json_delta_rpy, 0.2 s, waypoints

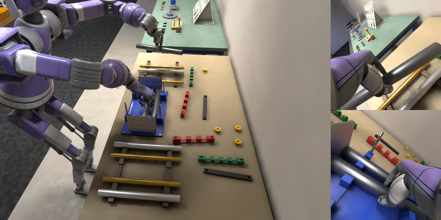R 510 0 49, 0 -2 -100, 100 -3 0, 19, tips 16 24 125, 17 70 126, 6 45 62, -10 43 56. L 536 397 166, 1 1 -100, -25 -97 -1, 14, tips 15 -27 124, 15 -68 125, 7 -45 62, -10 -43 56. Base. Camera 677 -819 784, -6 73 -68, 100 8 0

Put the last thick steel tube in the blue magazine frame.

{"right": {"position": {"x": 0.8, "y": -10.0, "z": 30.0}, "rotation": {"roll": 0.0, "pitch": 0.0, "yaw": 1.0}, "grip": 0.25, "thumb": {"thumb_x": 0.0, "thumb_y": -4.0, "thumb_z": 0.0}, "index": {"index_x": 0.0, "index_y": 3.0, "index_z": 0.0}, "middle": {"middle_x": 0.0, "middle_y": 0.0, "middle_z": 1.0}, "ring": {"ring_x": 0.0, "ring_y": -1.0, "ring_z": 1.0}}, "left": {"position": {"x": -10.0, "y": -50.0, "z": 10.0}, "rotation": {"roll": -0.1, "pitch": 0.5, "yaw": -9.5}, "grip": 0.00, "thumb": {"thumb_x": 2.3, "thumb_y": -22.7, "thumb_z": -7.8}, "index": {"index_x": 3.8, "index_y": 22.9, "index_z": -7.7}, "middle": {"middle_x": 0.0, "middle_y": -0.2, "middle_z": -0.2}, "ring": {"ring_x": -0.2, "ring_y": -0.2, "ring_z": -0.2}}}
